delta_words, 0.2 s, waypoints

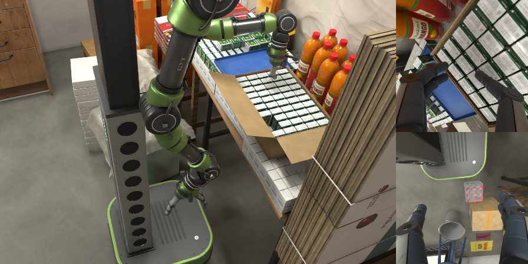R 20 1276 817, 0 100 0, 95 0 33, 126, tips 0 -75 146, 12 74 147, -12 74 147. L 378 964 1286, 23 92 32, -44 40 -81, 47, tips 0 32 145, 12 -32 147, -12 -32 146. Base. Camera 1976, 4 72 69, 100 -5 0

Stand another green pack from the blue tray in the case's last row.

R right 0i500500500m500500500 L right 21 away 74 tipaway 2 cw 17 tipright 1 open 1t500500500i500500499m500500500 B500500500
